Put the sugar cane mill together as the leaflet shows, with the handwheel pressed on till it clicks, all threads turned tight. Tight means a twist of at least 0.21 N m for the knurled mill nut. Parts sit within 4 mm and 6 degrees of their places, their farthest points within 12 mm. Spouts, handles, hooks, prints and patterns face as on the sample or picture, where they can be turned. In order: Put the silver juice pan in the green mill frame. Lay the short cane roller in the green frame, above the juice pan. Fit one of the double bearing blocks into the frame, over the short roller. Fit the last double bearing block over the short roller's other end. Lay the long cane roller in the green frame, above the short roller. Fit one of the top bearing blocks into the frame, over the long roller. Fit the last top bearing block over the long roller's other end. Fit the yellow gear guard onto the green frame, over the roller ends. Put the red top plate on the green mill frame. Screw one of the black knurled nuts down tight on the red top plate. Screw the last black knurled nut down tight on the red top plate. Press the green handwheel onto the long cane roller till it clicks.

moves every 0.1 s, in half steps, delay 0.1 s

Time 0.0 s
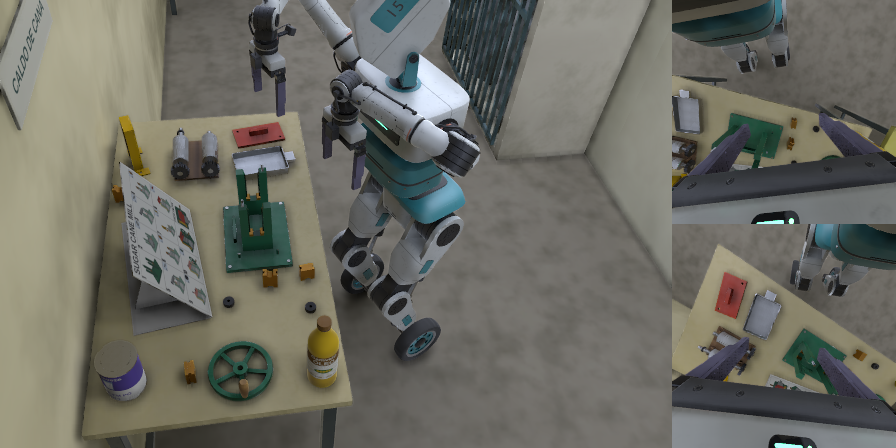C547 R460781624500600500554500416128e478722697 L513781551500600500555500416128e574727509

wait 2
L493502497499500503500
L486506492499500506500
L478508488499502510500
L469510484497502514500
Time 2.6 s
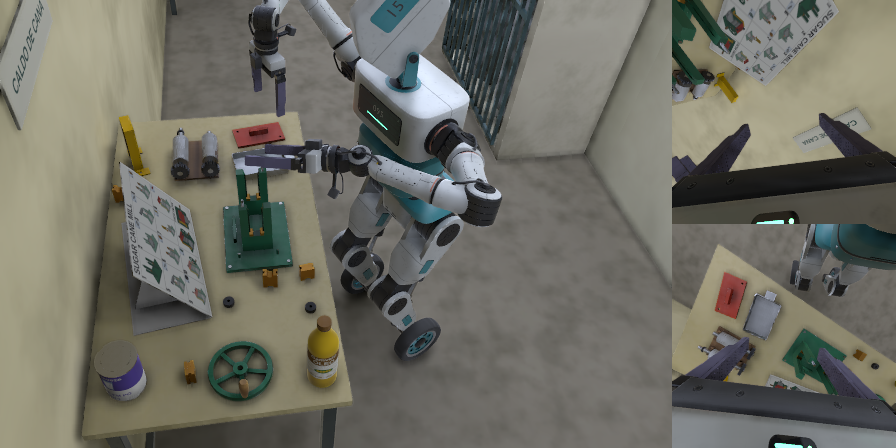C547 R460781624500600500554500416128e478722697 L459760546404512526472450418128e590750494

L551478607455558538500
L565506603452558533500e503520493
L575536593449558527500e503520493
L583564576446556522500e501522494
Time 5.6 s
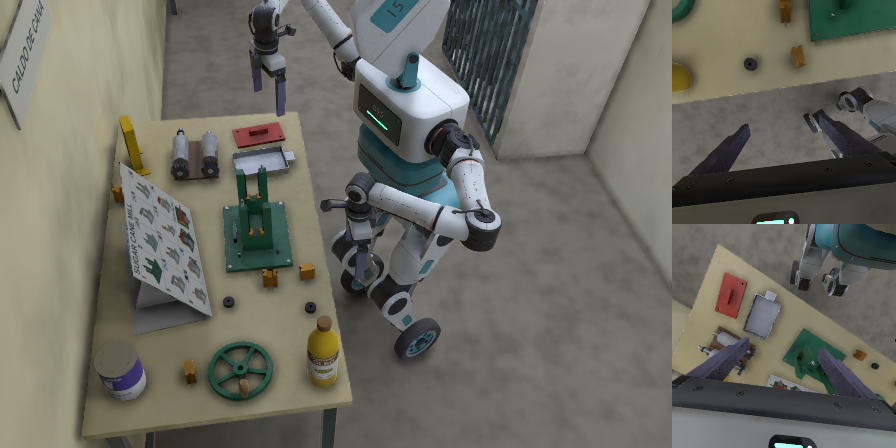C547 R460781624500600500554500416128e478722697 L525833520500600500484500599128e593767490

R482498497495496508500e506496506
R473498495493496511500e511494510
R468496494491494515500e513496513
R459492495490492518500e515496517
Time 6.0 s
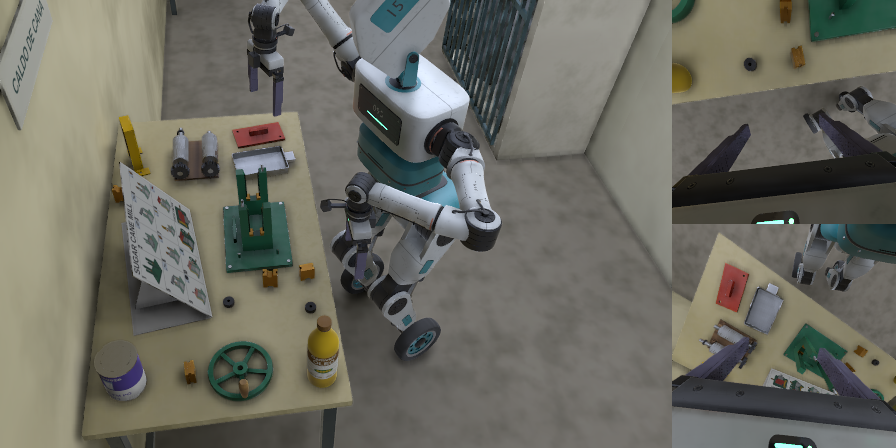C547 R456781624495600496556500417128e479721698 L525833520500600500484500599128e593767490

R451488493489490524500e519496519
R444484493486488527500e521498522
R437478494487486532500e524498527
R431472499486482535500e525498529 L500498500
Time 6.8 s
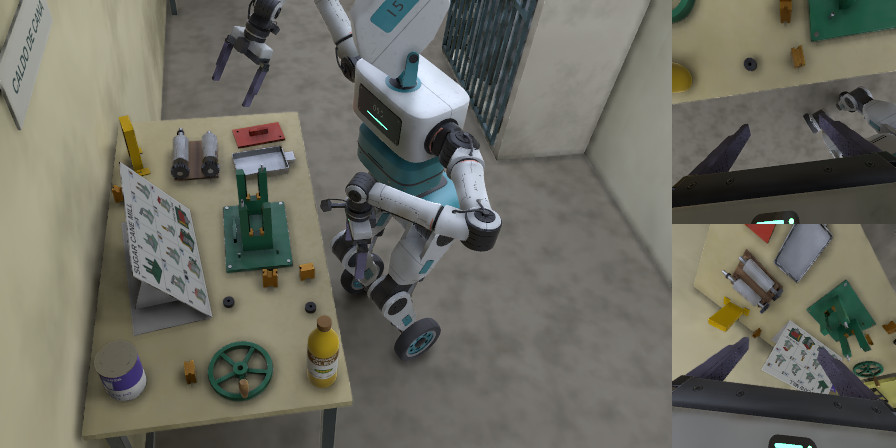C547 R430771622455585473571516431128e489721709 L525833520500600500484500599128e593767490

R436430507496470554500e536510539
R443422507499470559500e537514540
R453416508503468564500e538518542
R468412509506466567500e537522543
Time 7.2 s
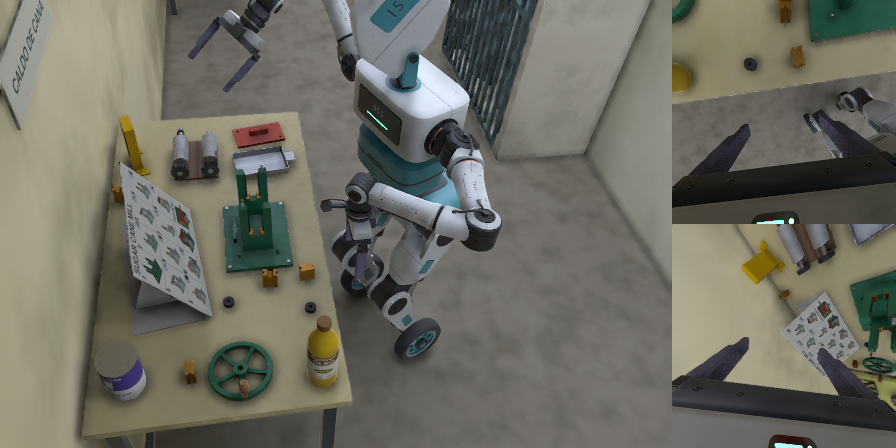C547 R416756623432561458573544447128e496723718 L525833520500600500484500599128e594767490

R484412505509464567500e535528541
R501412502511464571500e535532541
R519416500513464574500e533538541
R534426502514466571500e530542540
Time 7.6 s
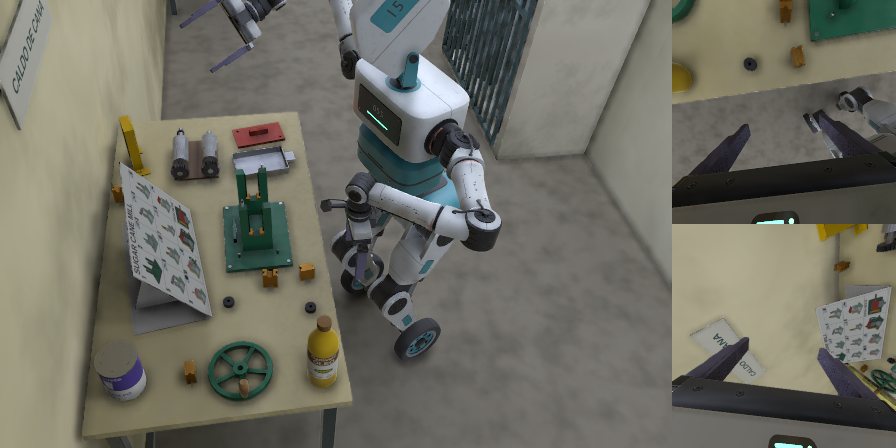C547 R412736624424526441551580469128e504729727 L525833520500600501484500599128e594767490

R542440507509472563500e523550540
R539454513501478551500e513558536
R534468516494482539500e504564533
R533478515490482530500
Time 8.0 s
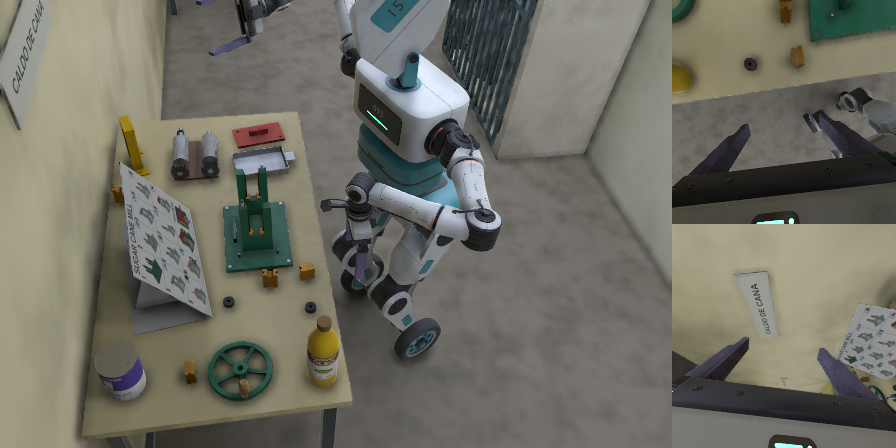C547 R420723626433495426512598483128e509740736 L525833520500600501484500599128e594767490

R536486505490482525500
R543490497490480525500
R550494485493478526500
R561496476494474528500e473560505
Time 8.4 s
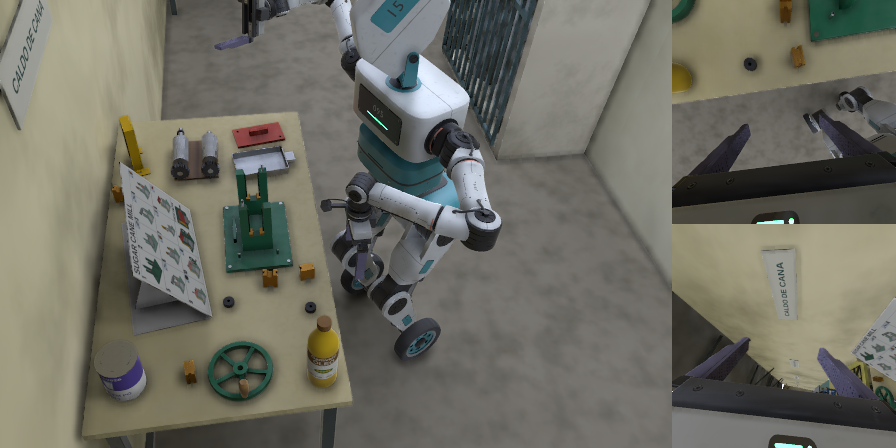C547 R429719628448476418494597476128e507755741 L525833520500600500484500599128e594767490

R568496469494472528500e465562501
R570496465496468528500e461548494
R576498464499466529500e457540487
R578502466499464529500e451536481
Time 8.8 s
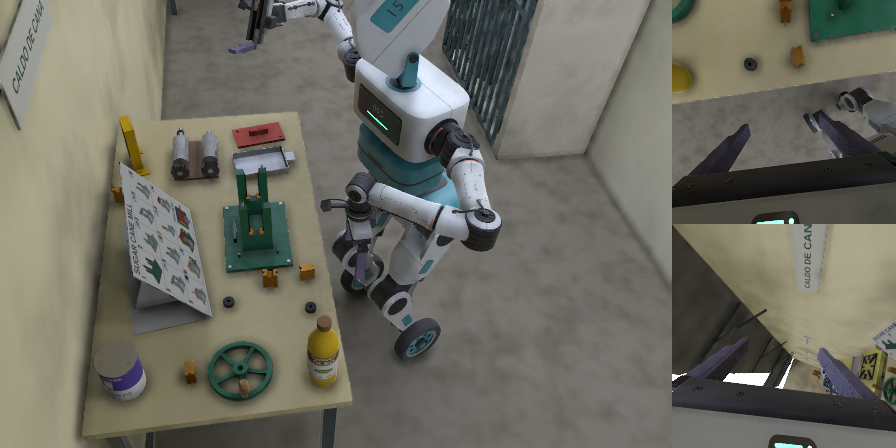C547 R443718621473464411479593469128e500767741 L525833520500600500484500599128e594767490

R576506467502460529500e446526477
R568520469511458529500e444514474
R562540471520458528500e446506470
R556560472529460527500
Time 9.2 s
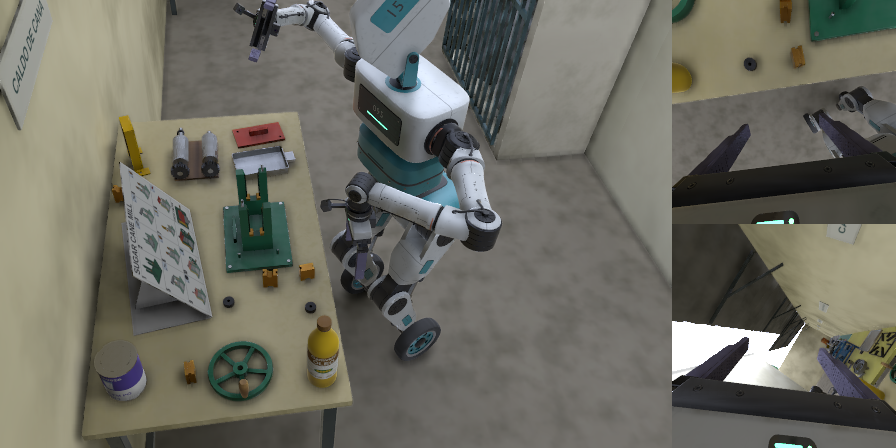C547 R460720614508465407469588464128e489773736 L525833520500600500484500599128e593767490

R545578474538464526500
R532592480545468526500
R518602487551474525500
R502608496555482524500
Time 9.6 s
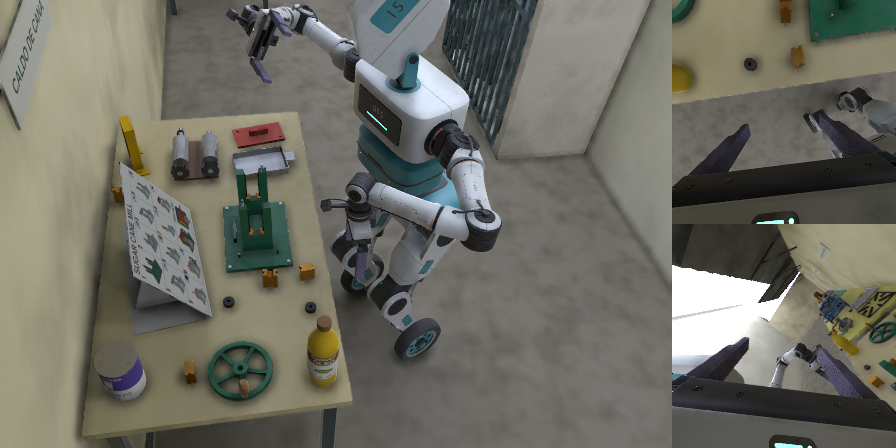C547 R470736608539495408460589478128e478773729 L525833520500600500484500599128e593767490

R485608510559488522500
R470604524560494521500
R459596535563500522500e480458472
R449584546562506520500e516392495
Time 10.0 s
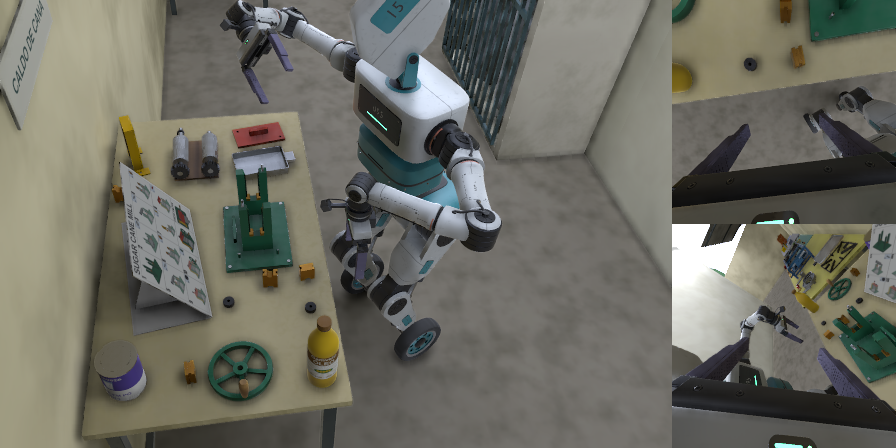C547 R467760610545540420446583511128e469771720 L525833520500600500484500599128e593767490

R441570561560512521500e521394496
R423570584569520523500e519408493
R409560604574528524500e516420488
R425534599562528520500e510444486
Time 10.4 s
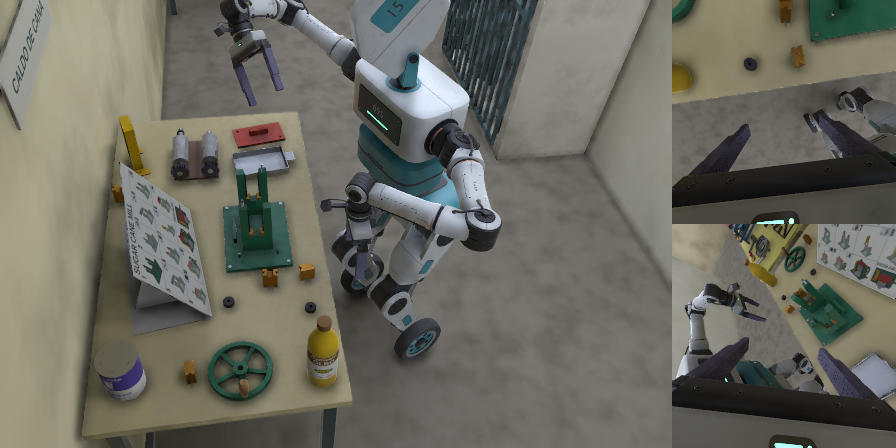C547 R456774620533574441438564545128e470755718 L525833520500600500484500599128e593767490

R440516585550526516500e509458487
R448502580543526513500e510462489
R458494576538524512500e510466489
R465488572534522512500e509472492
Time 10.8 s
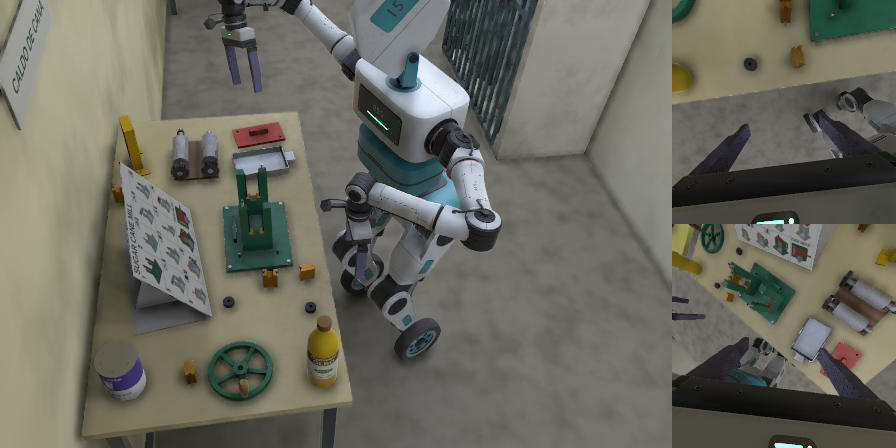C547 R442778640514595471446532578128e473745716 L525833520500600500484500599128e593767490

R471486563530522510500e510476494
R477484554524520508500e510476494
R484486546519516507500
R488486538516512507500
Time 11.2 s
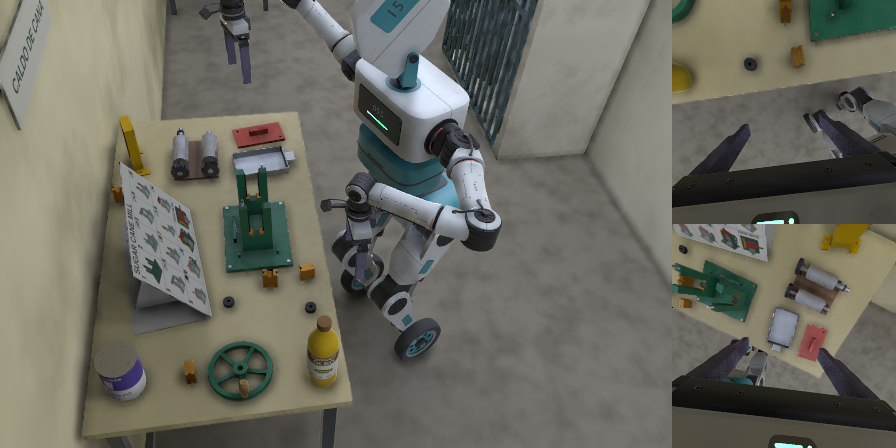C547 R435775654504600491458510590128e475740714 L525833520500600500484500599128e593767490

R491490527512510504500
R495494515507506503500
R499498506503502501500
hold
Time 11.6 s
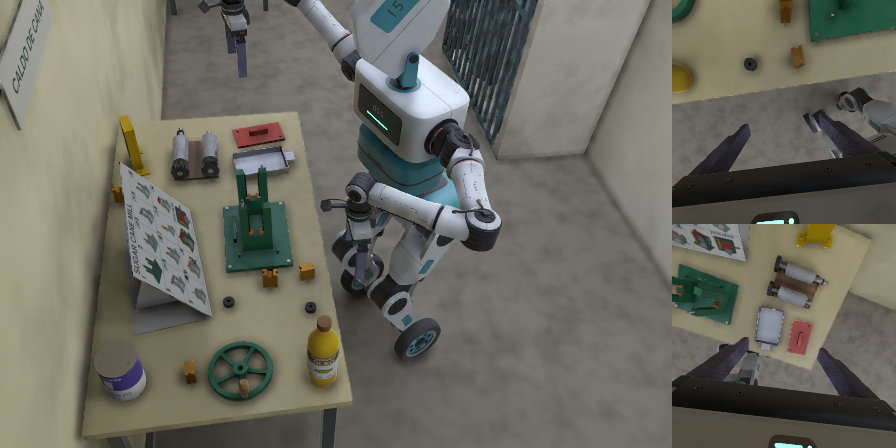C547 R433773661500600500465500594128e476738714 L525833520500600500484500599128e593767490

hold
hold
R500508500e503504501 L500508500e500510500
R500524500e503520501 L500524500e500524500
R502538499e500536500 L500538500e500538500
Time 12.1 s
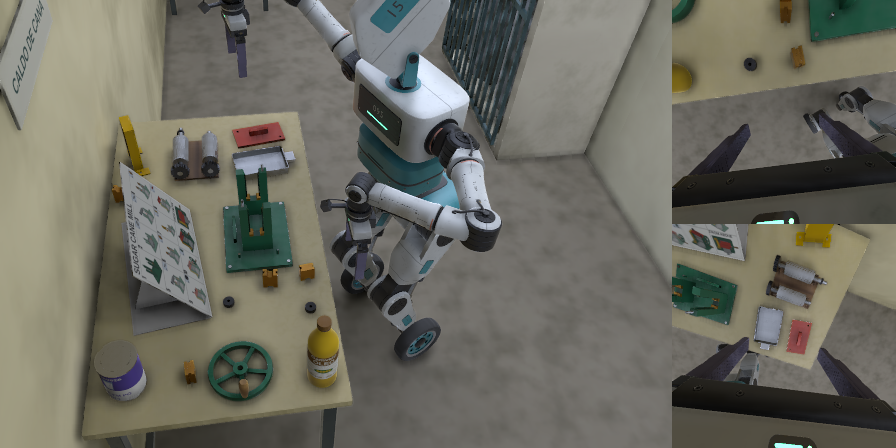C547 R433774661500600500465500594128e476738714 L525834520500600500484500599128e593767490

R500544500e500544500 L500544500e500542500
R500542500e500542500 L500542500e500542500
R500532500e501534497 L500530500e500534500
L500514500e500518500
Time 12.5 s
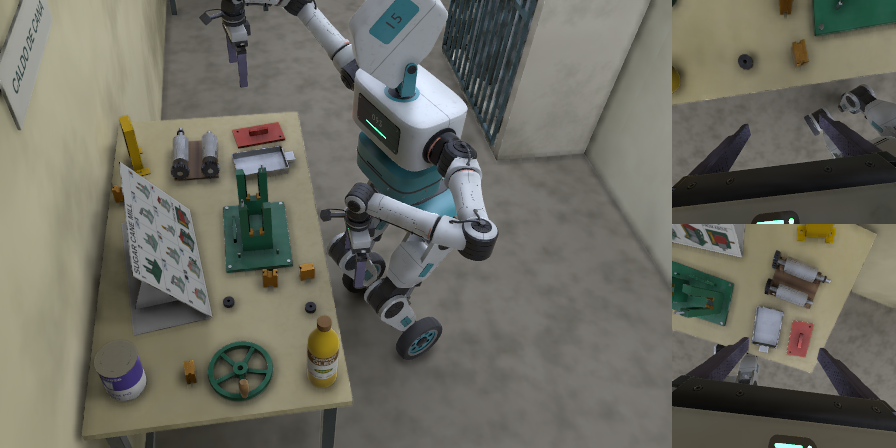C547 R433783661500600500465500594128e476747714 L525843521500600500484500599128e593776490

R500502500
L500500500
hold
hold
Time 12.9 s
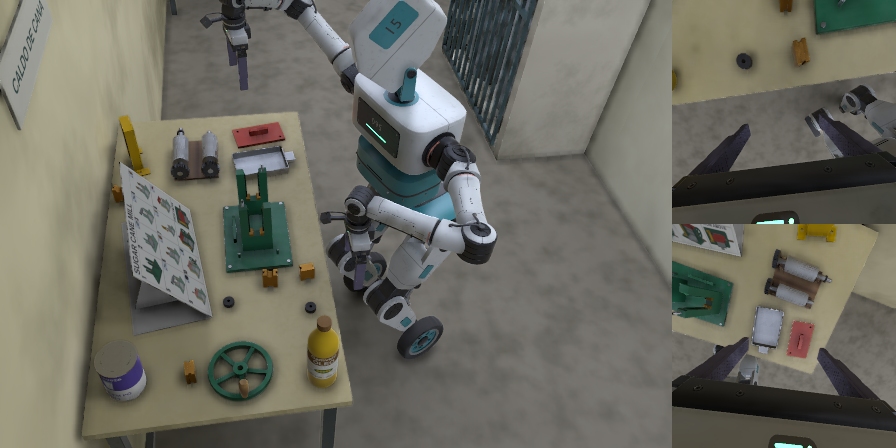C547 R433785661500600500465500594128e476749714 L525844520500600500484500599128e593778490

hold
B500500492
B500500480
B500500474
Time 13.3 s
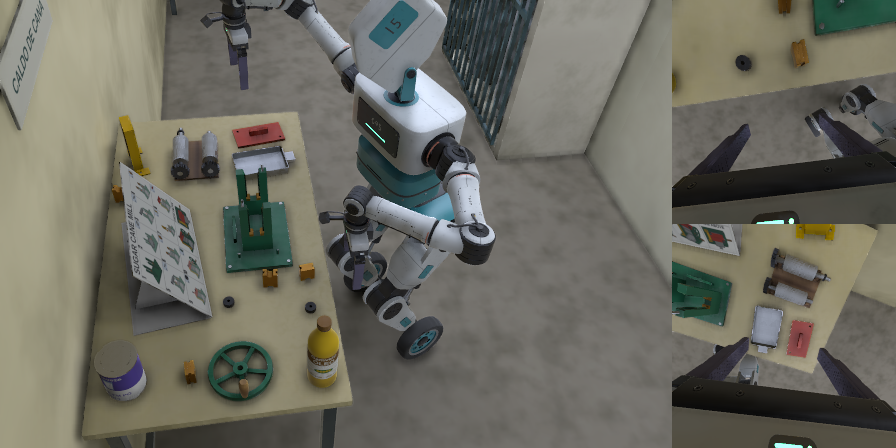C547 R434785663500600500467500594128e477749715 L523845521500600500485500599128e592779490

R501500502 L498500501 B500500482
hold
L502502499
R499500498
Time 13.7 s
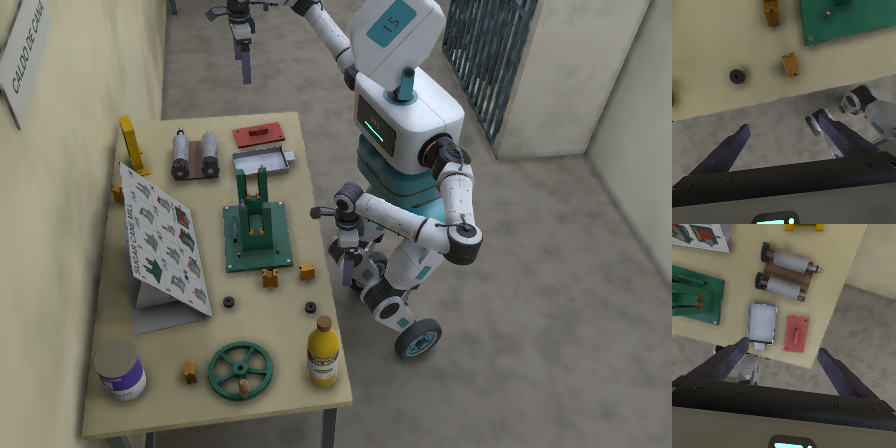C547 R436785669500600500471500596128e482749720 L518845523500600500490500599128e585778489

L500500500
hold
hold
R500498500
R502492499
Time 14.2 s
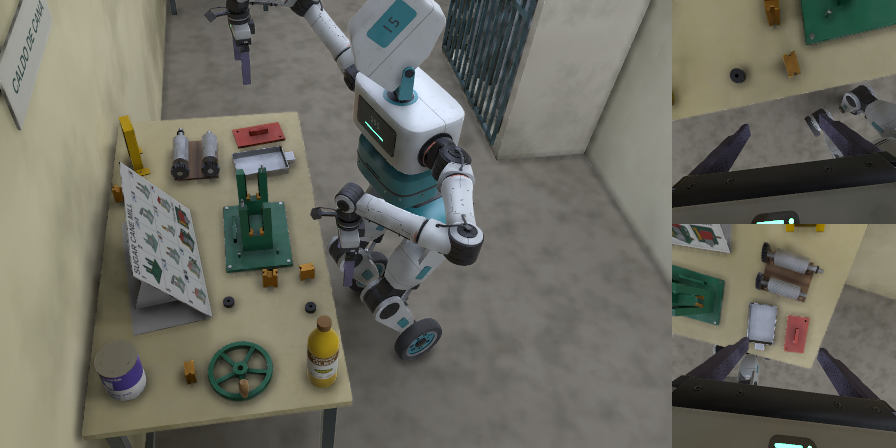C547 R436785669500600500471500596128e482749719 L519845523500600500490500599128e586779489

R507492496e496502498
R517516489e488524507
R525548484e485546517
R530572481e492546521
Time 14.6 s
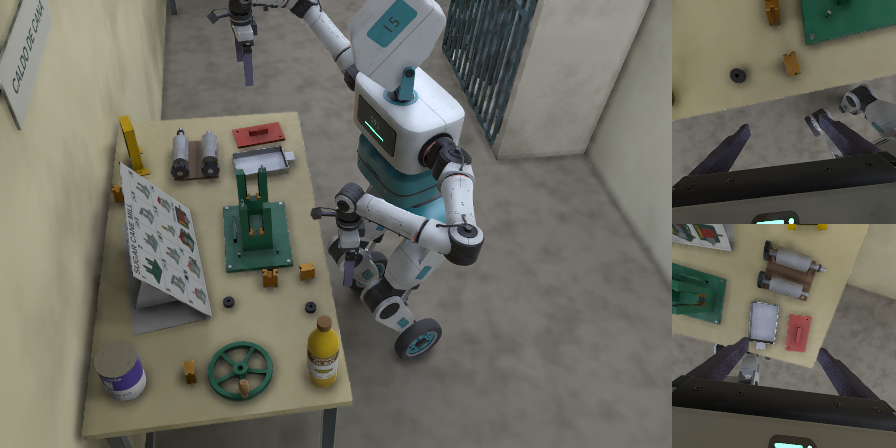C547 R438787667500600500471500596128e481751720 L519845523500600500490500599128e586778489

R536584475
R540588473
R541590474e495548518
R541590474
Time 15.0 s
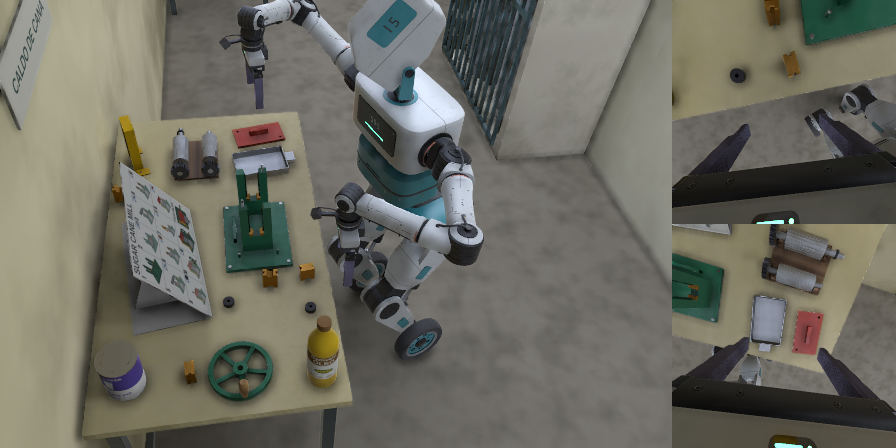C547 R446805662499600500471499596128e480760724 L519845523500600500490500599128e586779489

R538590474
R540590473
R541590474
R537590477
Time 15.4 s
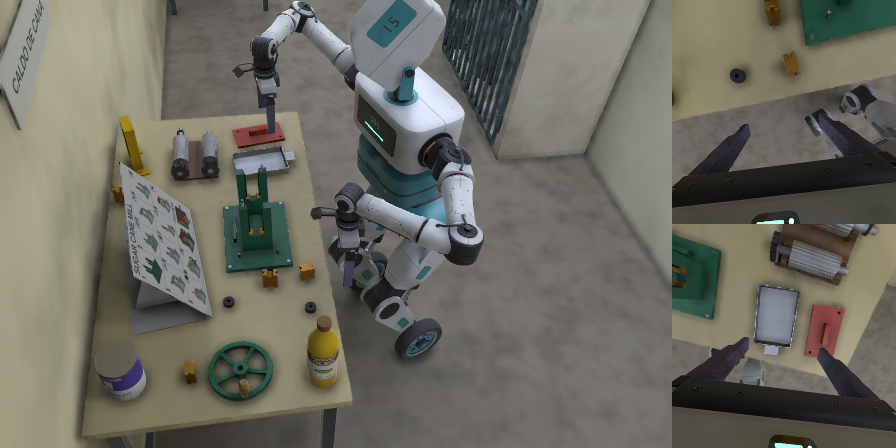C547 R455825656500600501471499596128e478768726 L519845523500600500490500599128e586779489

R533588477
R524580482e488526496
R514568491e491528496
R505548497
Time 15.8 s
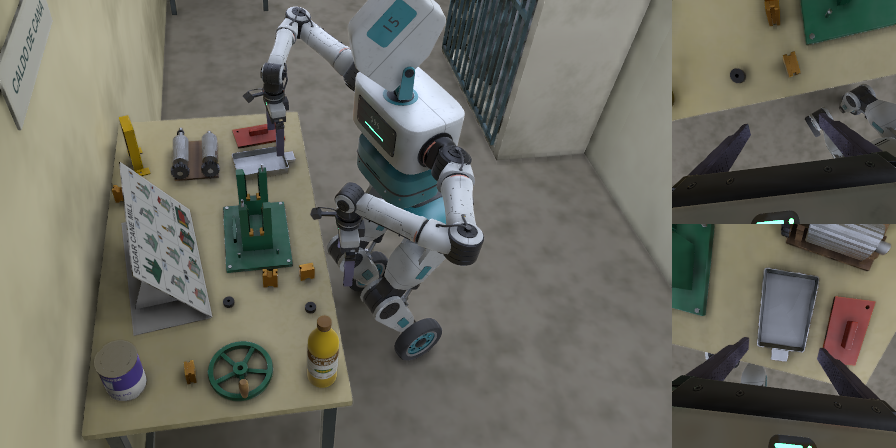C547 R461844652500600500471500596128e476773725 L519845523500600500490500599128e586778489

R502528499
R500512500
hold
R500500500
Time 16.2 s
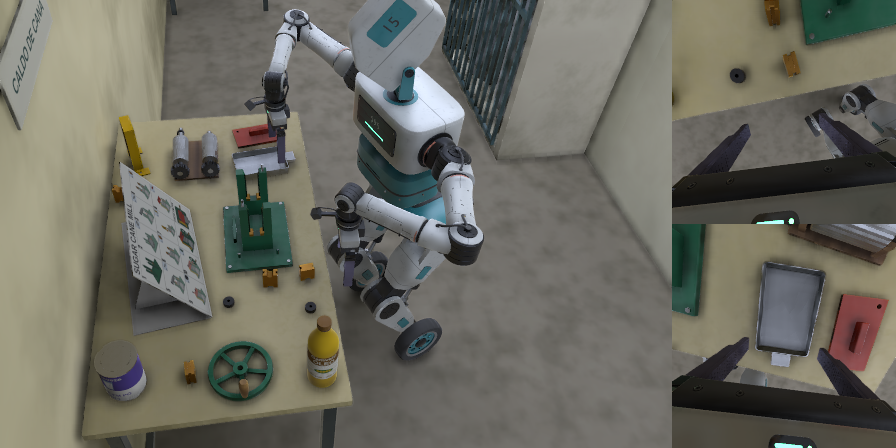C547 R462849651500600500471500596128e475775725 L519845523500600500490500599128e586779489

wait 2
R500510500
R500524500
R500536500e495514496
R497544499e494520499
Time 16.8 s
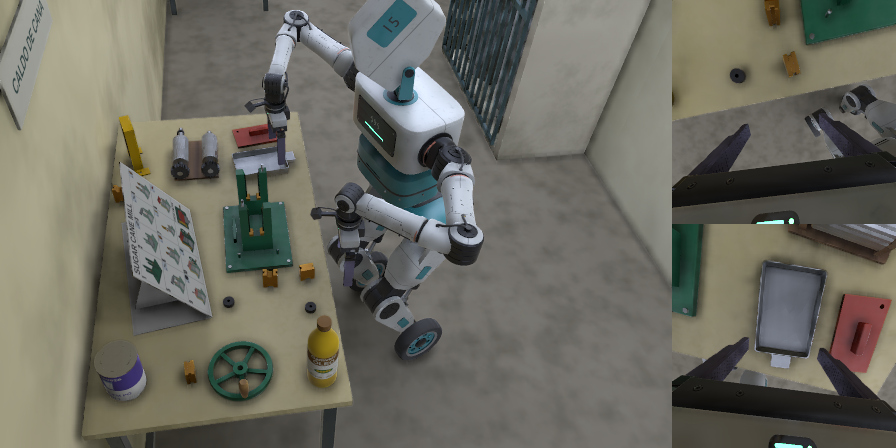C547 R462852651500600500471500596128e475776725 L519845523500600500490500599128e586779489

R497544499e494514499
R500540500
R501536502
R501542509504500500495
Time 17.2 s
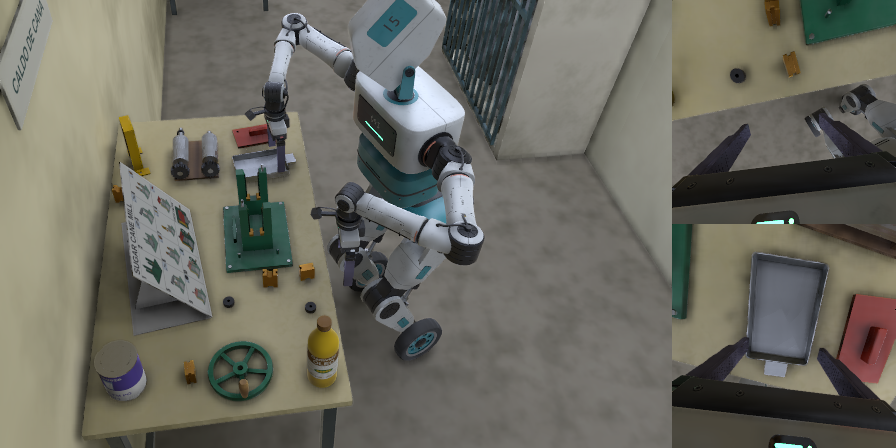C547 R461859650500600498470502595128e474779725 L519844523500600500490500599128e585778489

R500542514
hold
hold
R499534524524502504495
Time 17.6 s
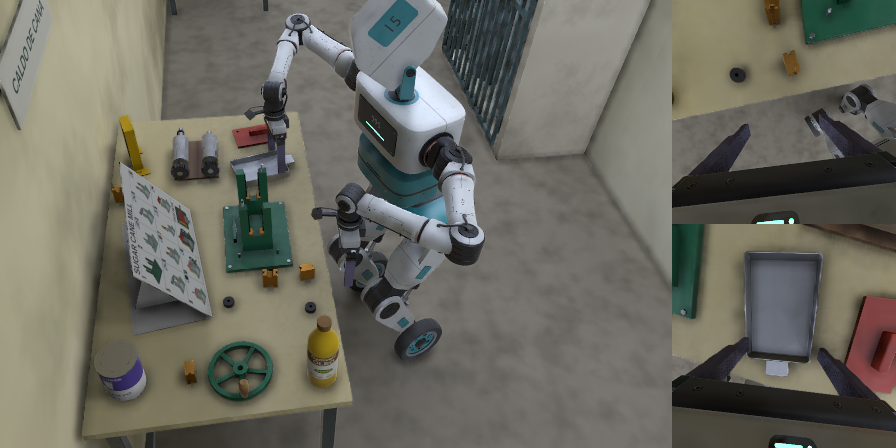C547 R462860648502599490470510595124e477781728 L519845523500600500490500599128e586778489

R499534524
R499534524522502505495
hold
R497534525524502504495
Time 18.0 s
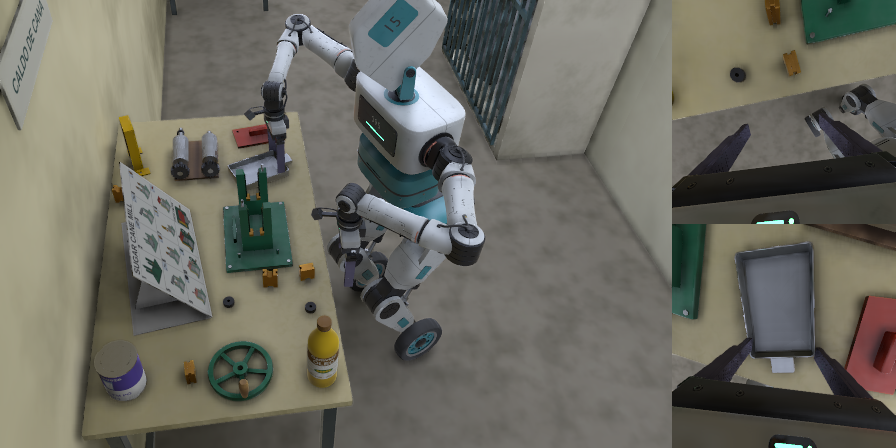C547 R462860648502599490470510595115e477781727 L519845523500600500490500599128e586778489

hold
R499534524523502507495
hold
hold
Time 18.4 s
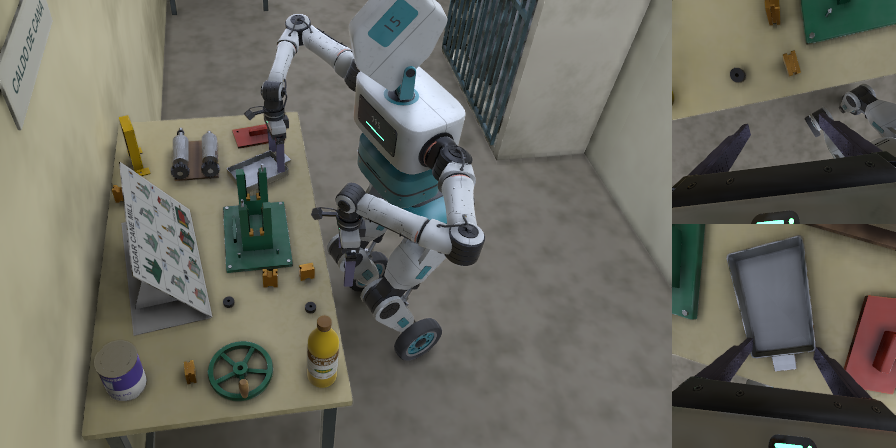C547 R462860648502599490470510595113e477781728 L519845523500600500490500599128e586778489

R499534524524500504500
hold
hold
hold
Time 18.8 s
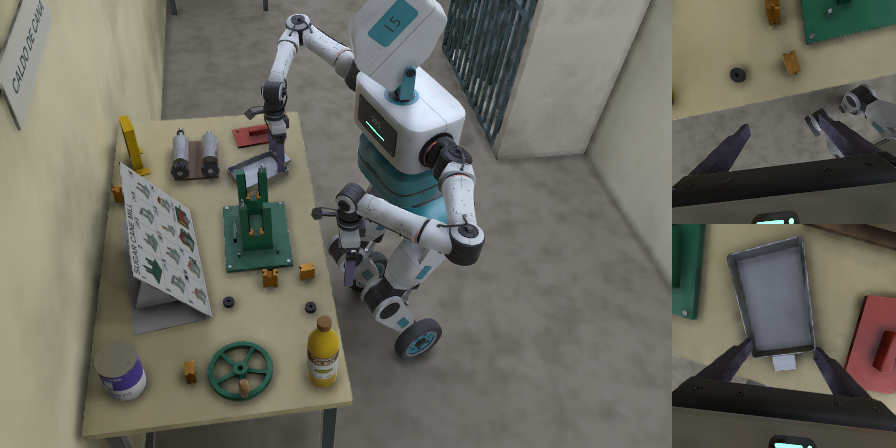C547 R462860648502599490470510595113e477781728 L519845523500600500490500599128e586778489

hold
hold
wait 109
R499518522
R499504522524502504515
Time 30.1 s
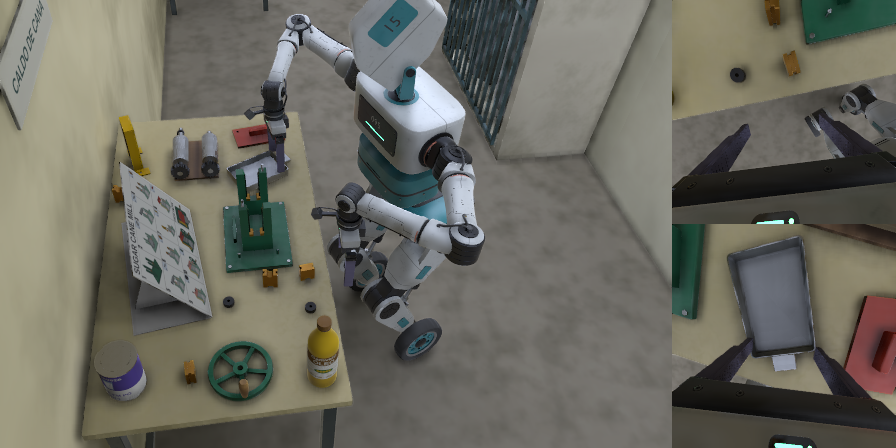C547 R462860649502599490470510595113e477781728 L519845523500600500490500599128e586778489

R501504516519500504500
R501504509
hold
hold
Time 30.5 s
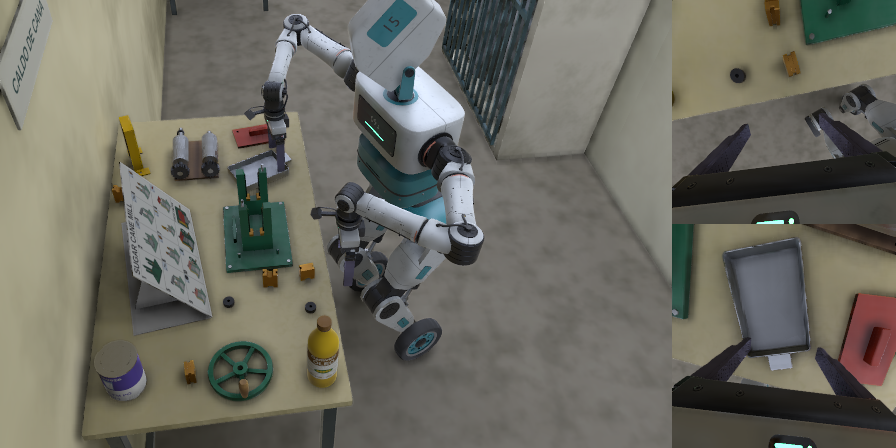C547 R462859651501600496471504596128e475780726 L519844523500600500490500599128e585778489

hold
R499506506
R499498506
R500488504
